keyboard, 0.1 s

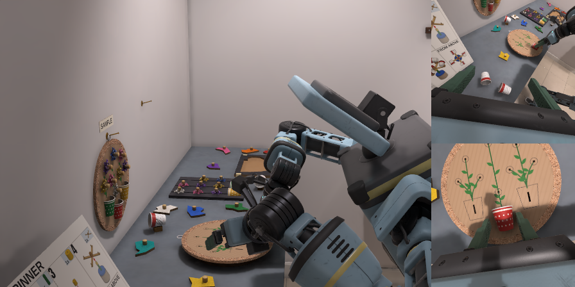R 114 652 1392, -41 91 7, 15 -1 99, 52. L 38 457 930, -29 58 76, 93 -1 36, 110. Base. Camera 1506, 0 26 97, 100 1 0

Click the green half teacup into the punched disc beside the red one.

R> d1 r15 w9
